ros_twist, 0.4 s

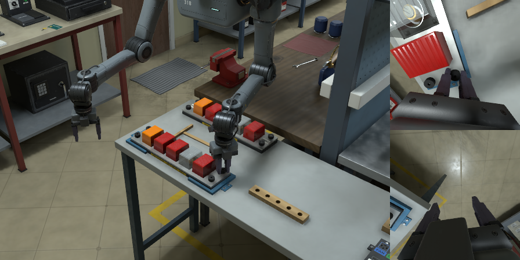R 540 -246 62, 0 0 -100, 73 -68 0, 80. L 362 303 45, 0 -1 -100, -81 58 -1, 23. Base. Camera 1496 1072 1154, -65 -51 -56, -62 79 -1

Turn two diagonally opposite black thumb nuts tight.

right_twist: {linear: {x: -0.005, y: 0.004, z: 0.001}, angular: {x: 0.00, y: 0.00, z: 0.00}}
right_gripper: {position: 0.080}
left_twist: {linear: {x: 0.000, y: 0.000, z: 0.000}, angular: {x: 0.00, y: 0.00, z: 0.23}}
left_gripper: {position: 0.038}
cmd_vel: {linear: {x: 0.000, y: 0.000}, angular: {z: 0.000}}
